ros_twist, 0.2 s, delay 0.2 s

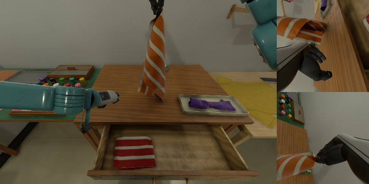R 633 -67 1285, 34 -20 -92, 76 63 14, 0, tips 16 39 126, 22 51 126, 6 50 125. L 500 145 943, 45 30 -84, -57 82 -1, 40, tips 15 -19 125, 21 -74 126, 4 -75 126. Base. Head 0 42. Camera 176 0 1308, 74 0 -67, 0 -100 0

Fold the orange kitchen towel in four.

right_twist: {linear: {x: 0.000, y: 0.000, z: 0.000}, angular: {x: 0.00, y: 0.00, z: 0.00}}
right_gripper: {position: 0.000}
right_thumb: {thumb_x: 0.000, thumb_y: 0.000, thumb_z: 0.000}
right_index: {index_x: 0.000, index_y: 0.000, index_z: 0.000}
right_middle: {middle_x: 0.000, middle_y: 0.000, middle_z: 0.000}
left_twist: {linear: {x: 0.055, y: -0.015, z: 0.012}, angular: {x: -0.55, y: 0.34, z: 0.26}}
left_gripper: {position: 0.026}
left_thumb: {thumb_x: 0.000, thumb_y: -0.017, thumb_z: -0.005}
left_index: {index_x: 0.000, index_y: 0.008, index_z: -0.002}
left_middle: {middle_x: 0.000, middle_y: 0.012, middle_z: -0.004}
cmd_vel: {linear: {x: 0.000, y: 0.000}, angular: {z: 0.00}}
head: {pan: 0.00, tilt: 0.00}
